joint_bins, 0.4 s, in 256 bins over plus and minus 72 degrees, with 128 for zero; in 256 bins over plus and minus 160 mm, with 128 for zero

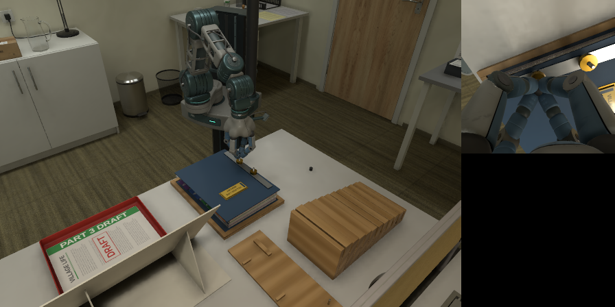R joints -18 -43 12 114 0 54 59, 384 351 868, 0 0 -100, 100 4 0, 7, tips 0 -13 157, 13 0 157, 0 14 157, -13 0 157. Torso joints 509. Base. Camera 1258 832 1597, -69 -41 -59, -51 86 -1

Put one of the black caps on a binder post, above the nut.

128 128 129 128 128 127 128 0 128 128 128 128 128 128 128 128 128 128 128 128 128 128 128 128
